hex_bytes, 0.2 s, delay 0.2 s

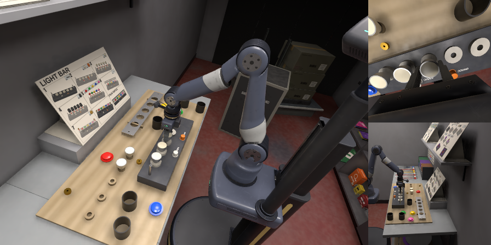R 40 686 720, 0 100 1, 29 -1 96, 44. Base. Camera 795, 11 63 77, 99 -17 0

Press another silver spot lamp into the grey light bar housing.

7FD800842800800800B1B800800800
